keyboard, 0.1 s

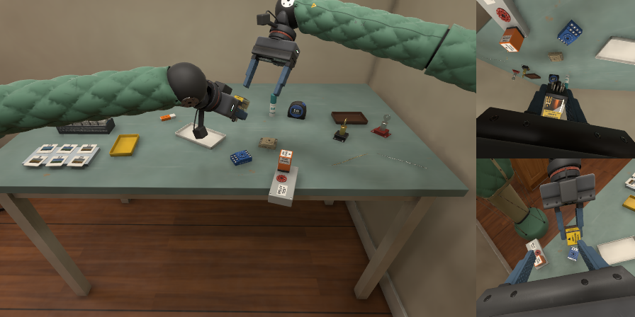R 63 273 651, -37 77 -52, -81 0 58, 82. L -3 340 633, 50 63 60, -77 0 64, 34. Camera 532, 0 62 79, 100 0 0

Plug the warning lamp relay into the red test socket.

R> a9 w5 e1 L> x10
